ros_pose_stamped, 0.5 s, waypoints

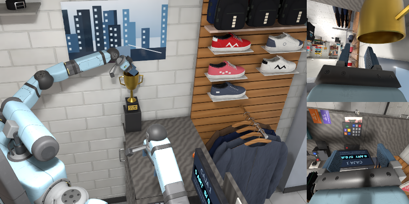R 363 -413 1286, 10 14 -99, 48 86 17, 94. L 894 79 1340, 58 -42 -70, 64 77 7, 40. Camera -337 -862 2118, 70 46 -54, 55 -83 2
right_pose: {position: {x: 0.3631, y: -0.4135, z: 1.2862}, orientation: {x: 0.252, y: 0.964, z: 0.081, w: 0.028}}
right_gripper: {position: 0.0940}
left_pose: {position: {x: 0.8942, y: 0.0791, z: 1.3404}, orientation: {x: 0.328, y: 0.863, z: -0.099, w: 0.372}}
left_gripper: {position: 0.0402}

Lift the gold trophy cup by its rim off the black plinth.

right_pose: {position: {x: 0.4330, y: -0.3708, z: 1.2979}, orientation: {x: 0.087, y: 0.988, z: -0.010, w: 0.130}}
left_pose: {position: {x: 0.8912, y: 0.0806, z: 1.3389}, orientation: {x: 0.359, y: 0.850, z: -0.113, w: 0.368}}
